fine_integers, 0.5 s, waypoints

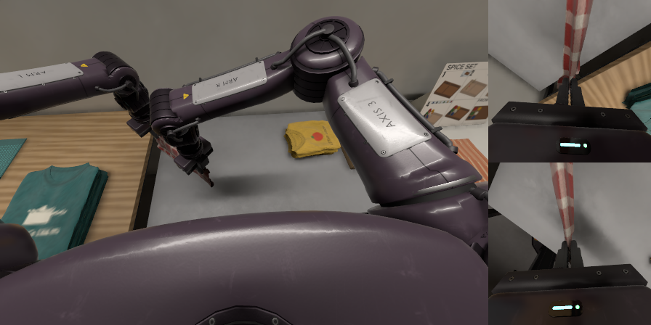R 386 121 968, -1 0 -100, 73 -68 -1, 4. L 556 303 972, 14 15 -98, -73 68 0, 4. Base. Head -6 62. Camera 121 -3 1494, 47 -5 -88, -10 -100 0
38580,12144,96843,-28802,-12525,181,416,55613,30286,97171,-11810,27007,1160,369,0,0,0,-978,10796

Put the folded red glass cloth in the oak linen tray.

38537,12152,96869,-28814,-12498,183,0,55606,30305,97170,-11793,27009,1166,0,-3,4,-427,-974,10796
